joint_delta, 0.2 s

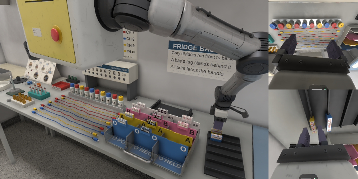R joints 63 48 -113 72 84 -44 -74, 485 -408 72, 0 0 -100, -97 -24 0, 27. L joints 10 56 -14 122 61 -102 32, 393 369 310, 6 -6 -100, -6 -100 5, 94. Torso joints 607. Base. Camera -354 -528 609, 72 56 -41, 61 -79 -1

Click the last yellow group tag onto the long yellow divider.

R478482507465509512483500 B500500500
